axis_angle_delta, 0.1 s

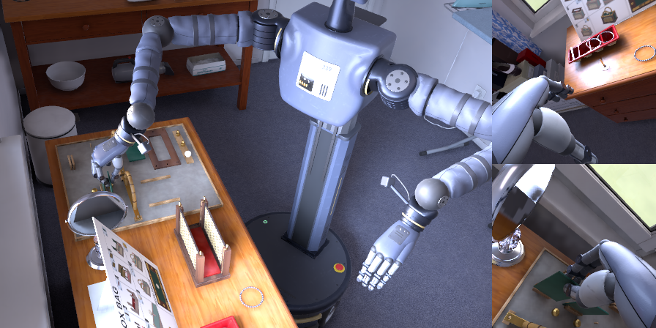R 649 -323 160, 0 0 -100, 88 -48 0, 0, tips 15 38 124, 24 53 125, 7 52 125, -10 42 58, -21 41 52. L 461 419 223, 0 0 -100, -99 17 0, 96, tips 15 12 123, 21 -106 124, 4 -106 125, -13 -107 122, -28 -104 102. Base. Camera 1311 552 1202, -63 -40 -67, -60 79 9

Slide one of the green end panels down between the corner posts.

right position: -2.8 2.1 4.0; rotation: 0.02 -0.07 1.00 7.0; gripper: 0.0; thumb: 0.0 0.7 -0.2; index: 0.0 -0.3 -0.1; middle: 0.0 -0.4 -0.2; ring: 0.0 0.0 0.0; little: 0.1 -0.1 0.0
left position: -0.1 0.0 0.0; rotation: 0.02 -0.99 0.16 0.1
base: 0.0 0.0 0.0
